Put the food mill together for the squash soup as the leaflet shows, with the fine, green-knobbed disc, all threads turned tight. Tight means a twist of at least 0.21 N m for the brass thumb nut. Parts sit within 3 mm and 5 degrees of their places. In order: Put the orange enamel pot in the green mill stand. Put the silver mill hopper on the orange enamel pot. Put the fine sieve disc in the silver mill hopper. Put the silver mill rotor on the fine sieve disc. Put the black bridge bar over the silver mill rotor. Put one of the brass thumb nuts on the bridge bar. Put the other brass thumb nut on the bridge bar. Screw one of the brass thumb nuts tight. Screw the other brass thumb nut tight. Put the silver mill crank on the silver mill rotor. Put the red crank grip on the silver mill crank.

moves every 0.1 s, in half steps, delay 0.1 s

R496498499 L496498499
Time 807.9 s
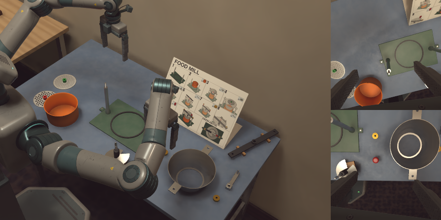C547 R507804499500600500571500430128e488758419 L454786609500600500571500430128e372733627

B500497500
B502489500
R498498500 B503477500
B505466500
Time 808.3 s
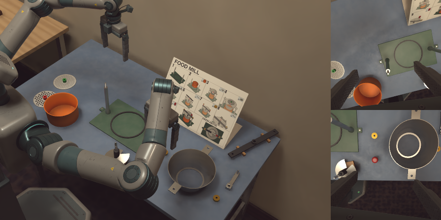C547 R508803498500600500571500430128e489759418 L456785608500600500571500430128e374733626

B506456500
B508447500
B509441500
R499498498 L498498500 B509438500
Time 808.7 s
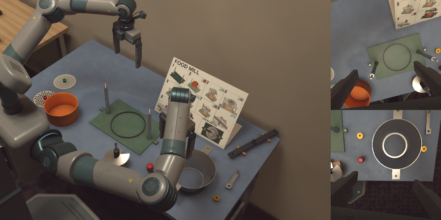C547 R525804486500600500571500430128e503758408 L472786596500600500571500430128e388733615

B509437500
B509437500
B509439500
B508444500
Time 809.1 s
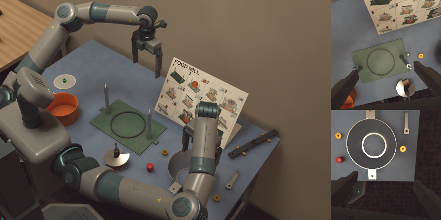C547 R546804470500600500571500430128e525759392 L494786580500600500571500430128e409733600

B507452500
B505461499
B504471499
B502482500
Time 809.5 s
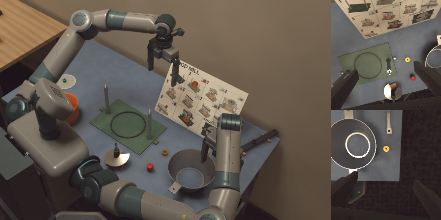C547 R562804458499600500571501430128e541758380 L510786568499600500571500430128e425733588

hold
hold
hold
hold
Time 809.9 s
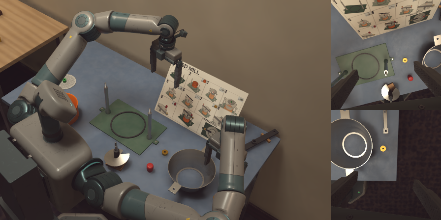C547 R563803457500600500571500430128e545758377 L511786567500600500571500430128e429733585

hold
hold
hold
hold
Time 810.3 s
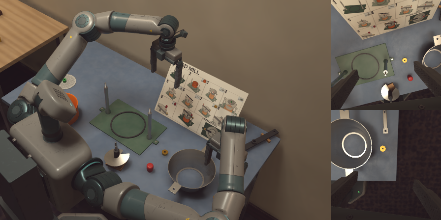C547 R564804456500600500571501430128e545759377 L512786566500600500571500430128e430733585

R496496501 L484504506500498500500
L470512511500494500500
L442528525502484500500
L414540539502474500500
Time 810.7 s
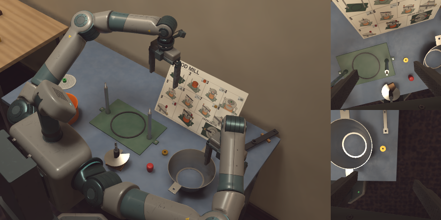C547 R564804456500600500571500430128e545758377 L509787567500600500572500431128e428733586

L389552551501464502500e403508567
L373560557501454502500e391510568
L364564561501446504500e383512564
L362566561501442504500e380518559
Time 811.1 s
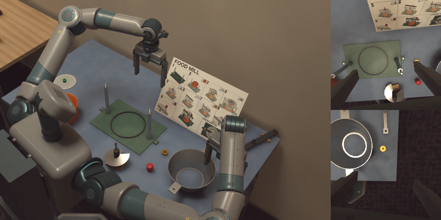C547 R564804457500600500571500430128e545758377 L492796575499600502585502447128e413734596

L362566561501438506500e380520553
L362568559501436506460e381524547
L362568559501434506460e380528543
L362570559499434506460e379534538
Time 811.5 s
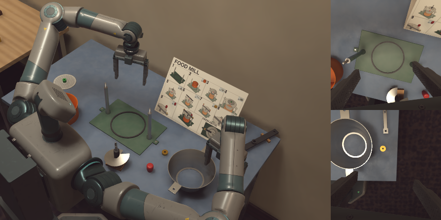C547 R564804456500600500571500430128e545759376 L470807585496600501598504480105e393737605

L362572559499432506460e378542534
L363572557499434506460e376546527
L363572555499434506488e375552521
L361572548499438506500e373558516
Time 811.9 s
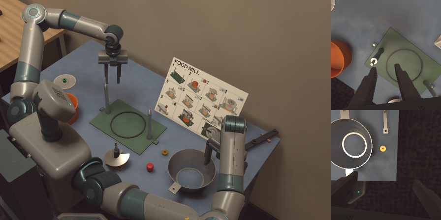C547 R564804456500600500571500430128e545759376 L448819594493600498598507517040e372743610

L361576540499444506500e372562510
L359578529499454506500
L358578517499470504500
L363574506e368596492
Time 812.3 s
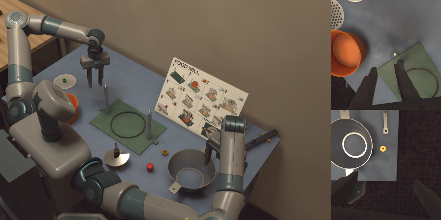C547 R564804456500600500571500430128e545759377 L426831601492600495588510546040e350753612

L377568497500494502500e382596488
L399562494
L429550495
L460538496
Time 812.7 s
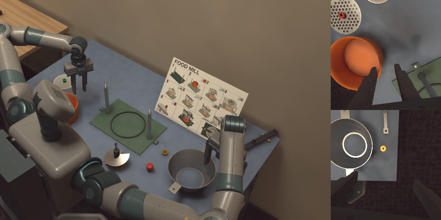C547 R564804457500600500571500430128e545759377 L407843601491599494586510550040e329768610

L481524495
hold
hold
hold
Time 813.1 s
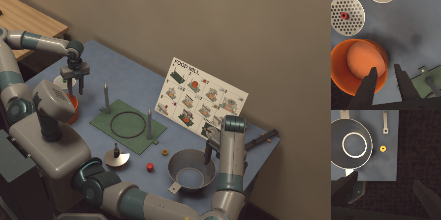C547 R564804457500600500571500430128e545759377 L403847600491599494586511550040e325773609

L498498500
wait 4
L498496500
hold
hold
hold
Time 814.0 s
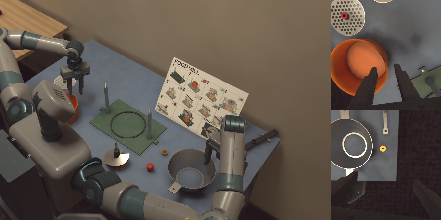C547 R564804457500600500571500430128e545759377 L403846600491599494586511550040e325773609

L499508496
L498520493
L496540493
L493556494
L493562494
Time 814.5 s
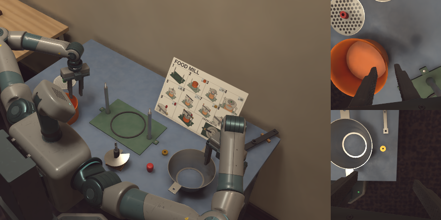C547 R564804457500600500571500430128e545759377 L403849600491599494586511550040e325774609

L493558496e503528505
L495544497e501524504
L495530497
L497516497
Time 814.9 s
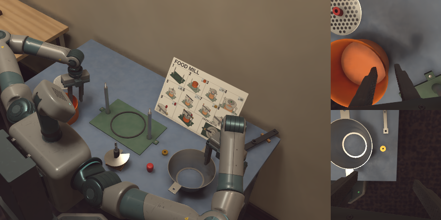C547 R564804457500600500571500430128e545759377 L402859599490599494586511550040e325778610

hold
hold
L498500500502500500460
hold
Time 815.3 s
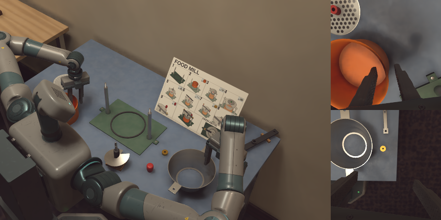C547 R564804457500600500571500430128e545759377 L402861599491599494586511550040e325779610

hold
hold
hold
hold
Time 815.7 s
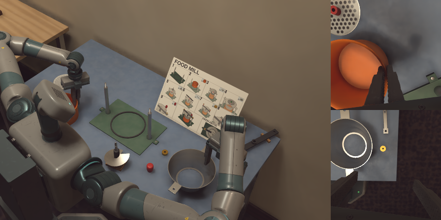C547 R564804457500600500571500430128e545759377 L402861599491599495586511550008e325779610

L500486498
L500474498500498500500
L510452492500492500500
L525434481500482502500
L559422461500470502500
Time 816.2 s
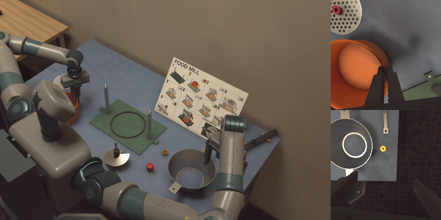C547 R564804457500600500571500430128e545759377 L403857599492600495585510552008e324778609

L589422439500460502500e602428529
L616430423498454501500e635418531
L628444416498448501500e652416525
L637462420498444501500e664426520
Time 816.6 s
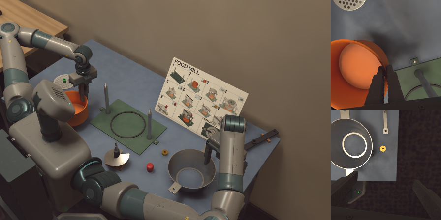C547 R564804457500600500571500430128e545758377 L417845590492599493571510570008e337769613

L644478432500440500500e668438510
L650496458500438500500e663458505
L655510490498436500500e650476500
L651522531498436500500e630496499
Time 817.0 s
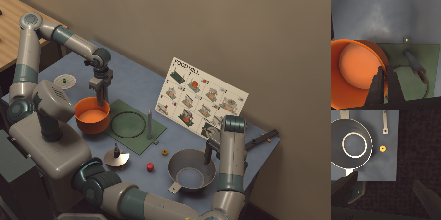C547 R564804456500600500571500430128e545759377 L441842580495599491543510590008e363758616

L640530559498436500500e612512498
L618536572499444498500e589522499
L596540569500454498500
L561538552500468498500
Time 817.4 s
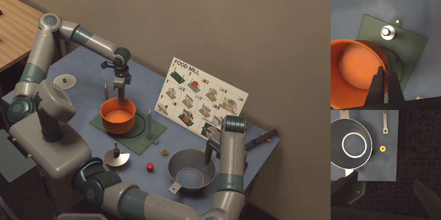C547 R564804457500600500571500430128e545759377 L463848589498599489510511599008e383758616

L536534531
L513522515
hold
L500502502498498500500
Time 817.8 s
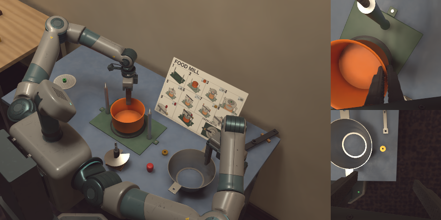C547 R564804456500600500571500430128e545759376 L469853594499600490500510600008e389761616

hold
L498496500496498499500
L496496499496500499500
hold
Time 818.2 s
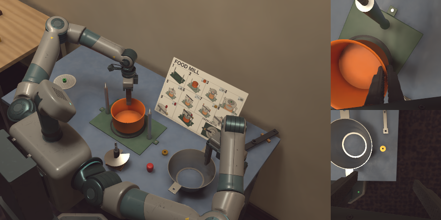C547 R564804456500600500571500430128e545759376 L470854594499599490499510599008e390762616

hold
L496498499
L496500499496500499500
L496504499
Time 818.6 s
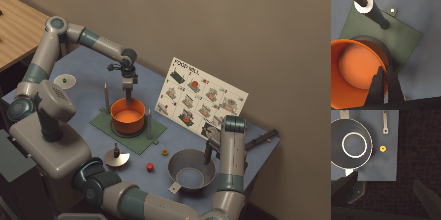C547 R564804456500600500571500430128e545759376 L469854594500599489499511599008e389762616

L494506499
L494508499496500499500
L495510497
L497512497
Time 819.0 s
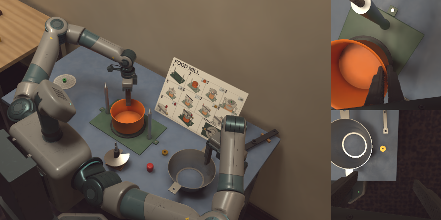C547 R564804456500600500571500430128e545759376 L469855594500599488499512599008e389763617

L497512497
L496512499
L496510499
L498510500
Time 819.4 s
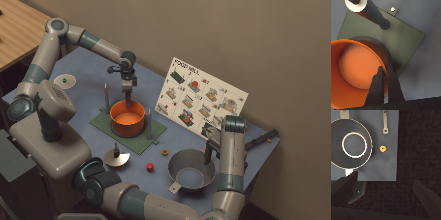C547 R564804456500600500571500430128e545759376 L469858594500599488499512599008e389765617

L499508498
L499506498
L498496500
hold
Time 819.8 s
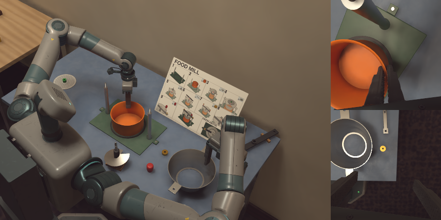C547 R564804456500600500571500430128e545759376 L469859594500599488499512599008e389765617

hold
hold
hold
hold
L499498498500500500532
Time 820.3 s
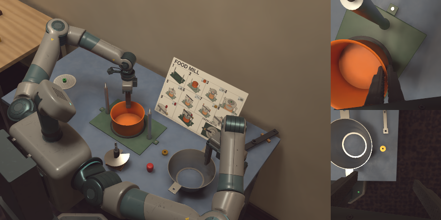C547 R564804456500600500571500430128e545759376 L469859594500599488499512599008e389766617

hold
hold
L496500499
hold
hold
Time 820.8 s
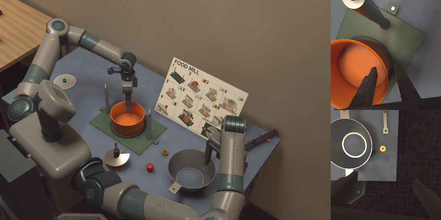C547 R564804456500600500571500430128e545759376 L469859594500599488499512599040e389765617

hold
hold
L496498499
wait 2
R492504515500494500500 L496490501
R488512532501484502500e516500527 L497478503
R481528568505464505500 L497456505
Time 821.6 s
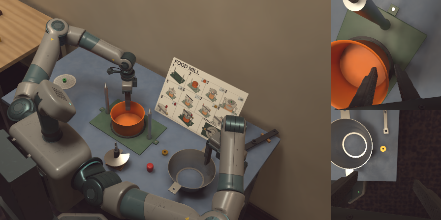C547 R564804457500600500572500431128e545759377 L468858594500599488499512599040e389765617

R476542597506444508500 L496436509500504500500
R470556622507420514500 L489416520502520500500
R464564637508402518460 L477406534504542501500
R461568643507390522460e546482639 L457406551504570499500
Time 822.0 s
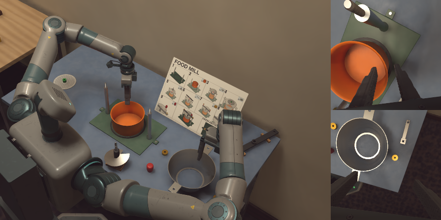C547 R560811473494600501590506457128e549757386 L468848596499599489505511599040e387762617

R460568640506384524460e544488657 L437414565507592498500e442480500
R461566635503380523460e540496674 L418426573507606498500e425490502
R462566629499380522460e534510689 L406436572507610496500e413496503
R466566623495380521482e523520701 L396444563507612496500e399506502
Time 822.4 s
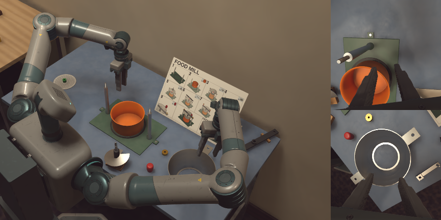C547 R554822495481598494596520520046e556754410 L458835606497600494552507585040e378758616

R469566620491380520500e511530709 L386448553505614495500e387514499
R472568613487380519500e496538709 L375452539505612495500e374522494
R477570603484384515500e484544702 L369454532503606495500e367526488
R481568586483394510500e475548679 L377458522501588494500
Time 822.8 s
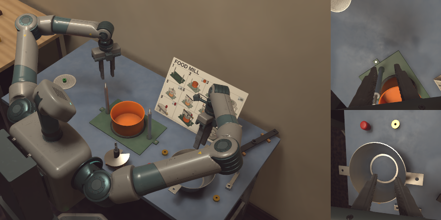C547 R550833514480594474560533573040e559757443 L440826615498600499592502538040e359759616

R484564566486410507500e472542641 L393464515501566496500
R491554539489436503500 L420474507500542498500
R496544516495462503500 L446482503
R500528500498482500500 L471488499
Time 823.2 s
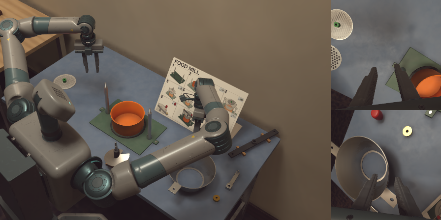C547 R547844525492591459518542589040e555764467 L423821618501600500600499503040e339764613

hold
hold
hold
hold
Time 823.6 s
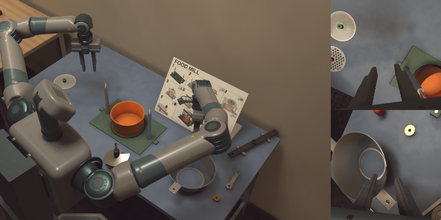C547 R547846525494591458514542590040e554766469 L421820618500600500600500501040e336765612

hold
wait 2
R501498494 L503496495
hold
hold
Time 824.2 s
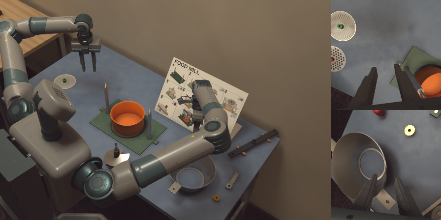C547 R547846525494591459514542590040e554766469 L421820618500600500600500501040e336765612

R499498496
hold
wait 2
R501506494
R501518488
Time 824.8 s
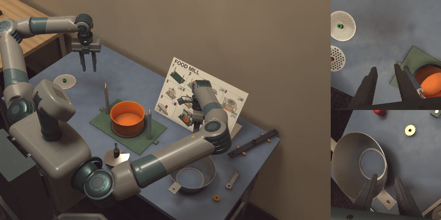C547 R547846524494591459514542590040e554766469 L421820617500600500600500501040e337765612

R501538480501500502500
R498554473
R497560470
R496556472500500500500e509526490
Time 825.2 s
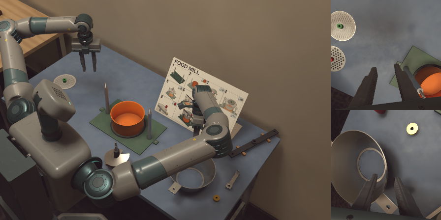C547 R547852522493591459513542590040e556769467 L421820617500600500600500501040e337765612

R495542478
R497526485
R498514489
hold
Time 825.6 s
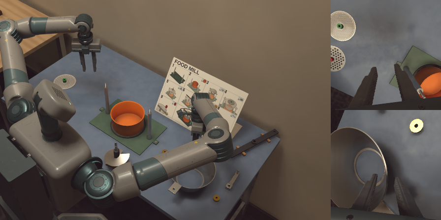C547 R546859519494591459513542590040e557772465 L421820617500600500600500501040e337765612

hold
R499500498500500500460
R499498498
hold
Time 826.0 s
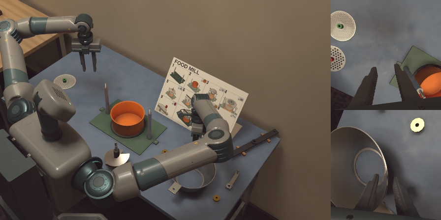C547 R546860518494591459514542590017e557772465 L421820617500600500600500501040e337765612

hold
hold
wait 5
R500488500
R498474500
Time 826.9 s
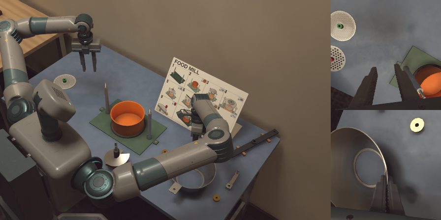C547 R546860518494591459514542590003e557772465 L421820617500600500600500501040e337765612

R493454502500508500500
R482434506498518501500
R456414520496534501500e486460517
R425402535496546501500e479452526
